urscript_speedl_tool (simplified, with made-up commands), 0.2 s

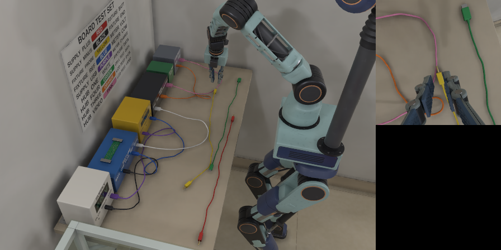R 134 991 1384, 7 97 23, 96 0 -29, 20. Base. Camera 1074, 0 68 73, 100 0 0

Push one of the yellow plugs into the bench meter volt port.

speedl(in_tool([-0.036, 0.003, 0.067, 0.03, 0.00, -0.10]), a=5)
rq_move(218)
set_base([0.000, 0.000, 0.00])
